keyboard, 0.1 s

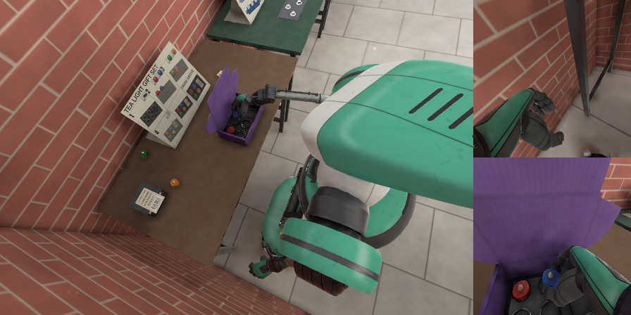R -129 898 592, -47 82 -34, -59 0 81, 19, tips 15 24 124, 15 71 125, 6 45 62, -10 42 56, -22 42 51. L -70 1246 -79, -14 97 21, 81 -1 58, 46, tips 15 -16 125, 21 -77 125, 4 -77 125, -12 -78 122, -27 -79 109. Base. Camera 1784, -13 92 37, 99 14 0

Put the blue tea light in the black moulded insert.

R> a2 f8 s1 x15
